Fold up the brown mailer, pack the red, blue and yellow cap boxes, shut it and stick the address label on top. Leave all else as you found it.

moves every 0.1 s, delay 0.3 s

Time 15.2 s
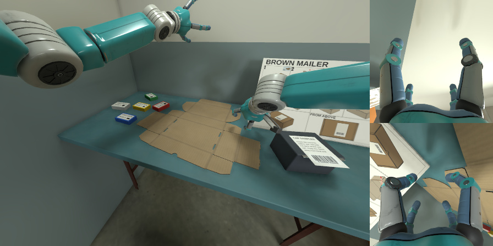C534 R566563359523571567405502531075t500456623i544500623m500544623r456500623e587497266 L503497419551510585419473552126t500573623i573500623m500427623r427500623e432502317 E521535

L457567477463500510500
L469565480474501507500
R500498499 L485562488487500504500
L496555494495500502500
L499543498499500500500
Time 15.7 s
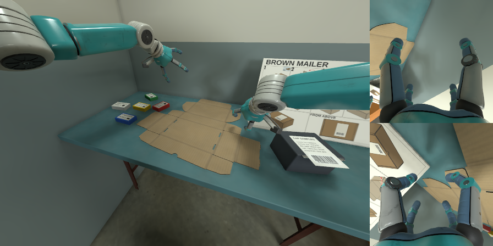C534 R566563359523571567405502531075t500456623i544500623m500544623r456500623e588497266 L481538411541568560420496560126t500573623i573500623m500427623r427500623e421498317 E521535

L500524500
L500506500
hold
hold
L499498499
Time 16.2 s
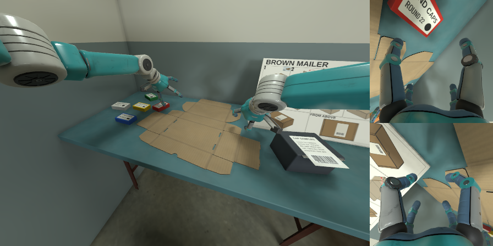C534 R566563359523571566405502531075t500456623i544500623m500544623r456500623e588497266 L479558410540572557420498560126t500573623i573500623m500427623r427500623e428504315 E521535

hold
R499497499
hold
hold
hold
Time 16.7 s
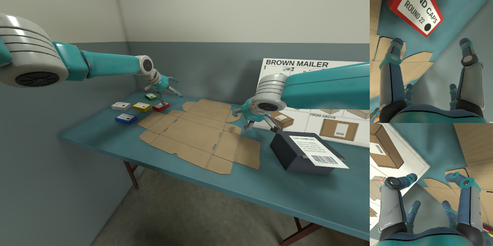C534 R566563359523571566405502531075t500456623i544500623m500544623r456500623e588497266 L479558410540572557420497560126t500573623i573500623m500427623r427500623e428504315 E521535

R501510500 L499507499
R501522501 L499516499
R500522501 L499518499
R499515500 L499515500
R499507499 L500512499
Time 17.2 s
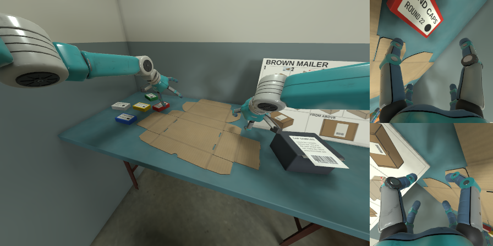C534 R567568359523571566405502531075t500456623i544500623m500544623r456500623e585500266 L479562410540572557420497560126t500573623i573500623m500427623r427500623e430505315 E521535

R499502498501500500500 L500509498
R500500499 L500504499
Ri503500500
R500500500i504500500
hold
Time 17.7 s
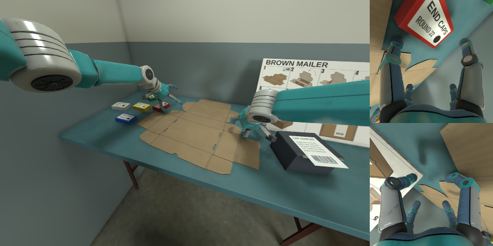C534 R566572360523570567405502531075t500456623i541500623m500544623r456500623e582502265 L479567410540572557420497560126t500573623i572500623m500427623r427500623e435506315 E521535

R499500499i505500500 L499503498
R495501497500501500500 L496502495i502500499
R490501495i506500500 L493501491
R489501492500499500500i507500500 L491500486i505500498
R492501490500498500500i508500500 L490500482500498500500i506500498
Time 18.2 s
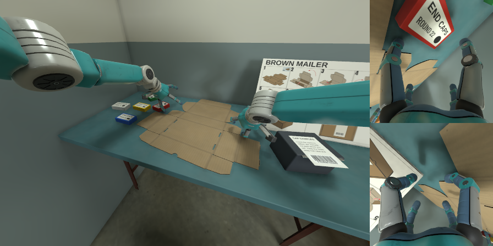C534 R566572359523571567405502531075t500456623i541500623m500544623r456500623e582502265 L478568409540572556420497560126t500573623i570500624m500427623r427500623e433506314 E521535

R495501488500497500500 L489501478500497500500i507500498
R494502486500496500500i509500500e513499496 L487501475500496500500
R494502486500496500500e512499497 L486501473499496500500i508500497
R493501486500496500500i511500500 L486502473499496499500i509500496
R493502485500496500500 L486502474500496499500i509500496
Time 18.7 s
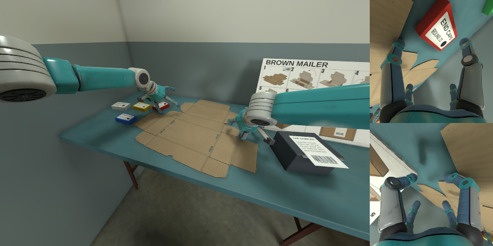C534 R562572354521571567404502527075t500456623i541500623m500544623r456500623e586502264 L473567400538572559418497557126t500573623i569500625m500427623r427500623e416512309 E521535

R494502485501496500500i512500500 L486502474500495500500i510500495
R493502485500496500500 L486502473500495500500i511500495
R493502486500496500500i513500500 L487502474500496500500i511500495
R494502488500497500500i513500500 L489502478499497500500i511500495
R496502491500498500500i514500500 L492502484499497500500i512500494
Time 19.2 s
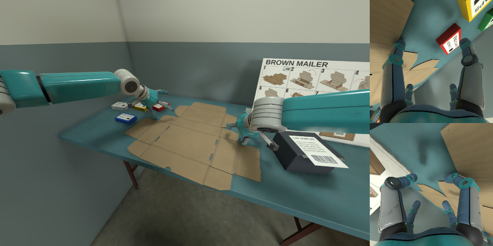C534 R558572348515571569402502520075t500456623i541500623m500544623r456500623e592502262 L467567386534571561413498550126t500573623i570500624m500427623r427500623e402517300 E521535

R498502494 L494502491i512500494
R499502496500499500500i514500500
Ri515500499 Li512500494
hold
R500500498i516500499 L499499498
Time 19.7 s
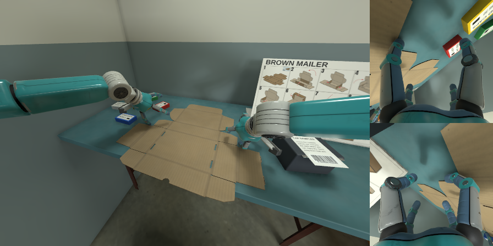C534 R556572345513571570401502516075t500456623i542500623m500544623r456500623e594502261 L463567380531572562412498547126t500573623i571500623m500427623r427500623e397519296 E521535

R503485500 L500484501i512500495
R505470499500501501500 L503471503499500501500
R497474485499505505500i502500500e515487498 L513478492493499504500i497500502
R485490466497509511500i491500500e512501492 L524498476485498507500i491500504
R475498451496513516500i489500501e511514486 L535509465478496509500i491500504
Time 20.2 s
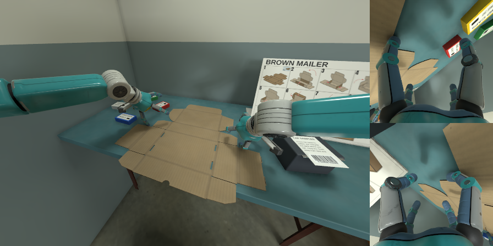C534 R557567345513571569401502516075t500456623i553500623m500544623r456500623e598498261 L463563380531572562412498547126t500573623i582500619m500427623r427500623e397516297 E521535

R470498443495516519500e509521483 L540512460474495511500
R468498439495517520500e506525482 L542513457472495512500i497500501
R468499439495518520500i498500500e501528480 L541513458472495512500
R469507440493518519500e495534478 L536511464476496510500
R468514441493519519500e489538475 L528508471481497508500
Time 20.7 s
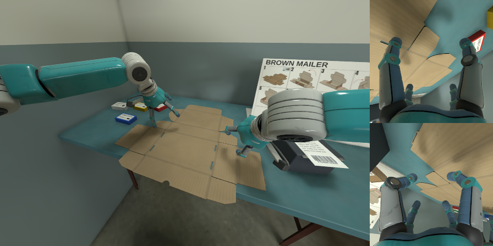C534 R544563318506579561412475541075t500456623i545500623m500544623r456500623e603505253 L482566362513595528408501540126t500573623i574500623m500427623r427500623e416516306 E521535

R469521443493519517500 L515504483490499505500
R469524444492519517500
R470526444491519517500 L499499499500500500500
R471526446492519516500e482535460 L499499500
R476523453493517514500e484527463
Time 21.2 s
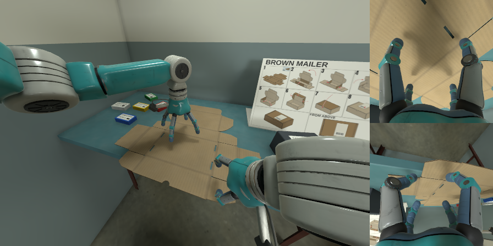C534 R527573286498587550445457572075t500456623i545500623m500544623r456500623e597526238 L494571349500600500406500535126t500573623i573500623m500427623r427500623e435515309 E521535

R480518463494513511500
R489509479497507506500
R497502493
hold
hold
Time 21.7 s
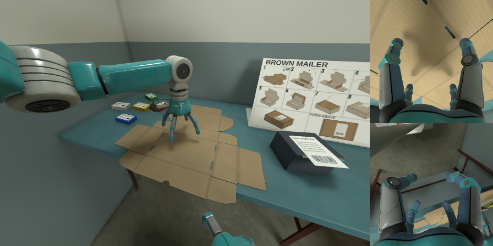C534 R515584264490591541477458588075t500456623i545500623m500544623r456500623e589540220 L494570349500600500406500535126t500573623i573500623m500427623r427500623e435515309 E521535

hold
hold
L500498499
L500497499
hold
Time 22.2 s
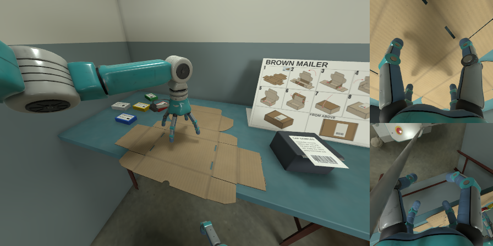C534 R515585263490591541477458588075t500456623i545500623m500544623r456500623e589540220 L494571349500600500406500535126t500573623i573500623m500427623r427500623e435515309 E521535

hold
hold
Rt500516501i490500501m500513500r509500501
Rt500508504i494500502m500514499r506500502
Rt500509503i494500502m500514498r506500502
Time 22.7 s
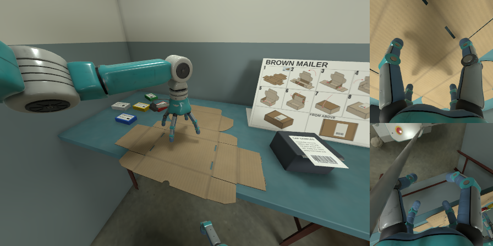C534 R515585263490591541477458588075t500456623i545500623m500544623r456500623e589540220 L494570349500600500406500535126t500573623i573500623m500427623r427500623e435515309 E521535

Rt500512501i494500502m500514497r506500502
Rt500515499i494500502m500514497r506500502
Rt500516498i493500501m500514496r506500501
Rt500515497i492500500m500514495r508500500
Ri491500500m500512495r509500500
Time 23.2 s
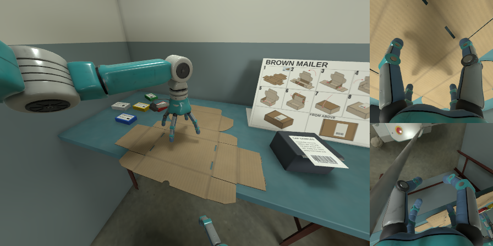C534 R515585263490591541477458588076t500475626i535500626m500565621r465500626e589540220 L494570349500600500406500535126t500573623i573500623m500427623r427500623e435515309 E521535

Ri491500499m500510496r509500499
Ri490500498m500507497r509500499
Ri490500498m500505498r509500499
Ri491500498m500505498r509500498
R500502500i491500498r510500498 L499501499
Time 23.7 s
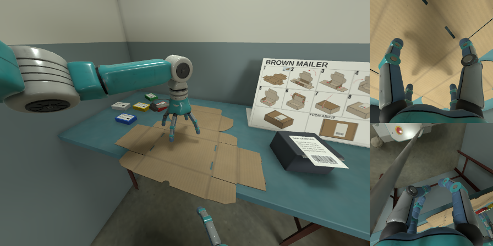C534 R515585263490591541477458588077t500490623i525500626m500581615r475500626e589540220 L494570349500600500406500535126t500573623i573500623m500427623r427500623e435515309 E521535

R500517501501499501500i493500498m500504498r508500498 L499514498500499500500
R499532504503498501500i495500499m500504498 L499526496500498500500
R497537511505499501500m500504498 L499523497
R493533516507500502500m500504498e490504500 L499513499
R494519511m500504498
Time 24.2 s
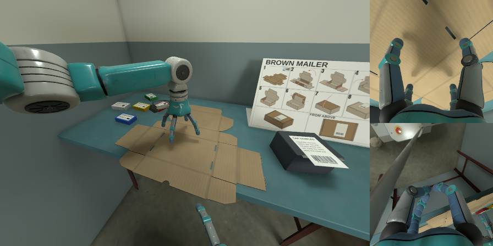C534 R515590264488590542477456587083t500490623i512500623m500586613r488500624e589540218 L494575349500600500406500534126t500573623i573500623m500427623r427500623e435517307 E521535

R499505504m500504498 L499502499
R500499501m500504498
Rm500504497
R500499501m500504497 Li500500501
R499498509m500504497 L499505499
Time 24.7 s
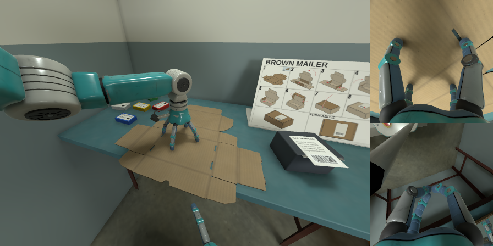C534 R513602269487587548477450584090t500490623i510500623m500593610r490500623e586541218 L494579348500600501406500534126t500573623i573500623m500427623r427500623e436518307 E521535

R499497516 L499507499i499500501
R500490517498498499500 L499507499
R503481515496496499500 Lt500498500
R506474510494493498500 Lt500498501
R509470506493492497500m500501499
